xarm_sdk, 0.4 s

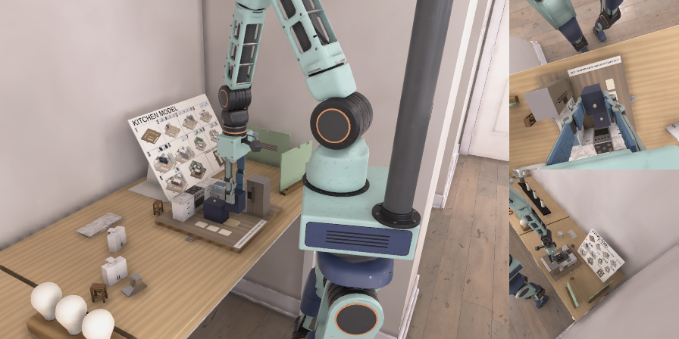R 296 -174 121, 0 0 -100, 36 93 0, 39. Base. Camera 92 839 662, 13 -90 -41, -99 -15 1
arm.set_servo_cartesian([295.5, -173.7, 120.7, 180.0, 0.2, 158.9])
arm.set_gripper_position(241)
base.move(0.0, 0.0, 0.0)

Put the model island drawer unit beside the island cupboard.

arm.set_servo_cartesian([295.5, -174.4, 86.7, 179.9, 0.4, 158.8])
arm.set_gripper_position(206)
base.move(0.0, -0.1, 0.0)
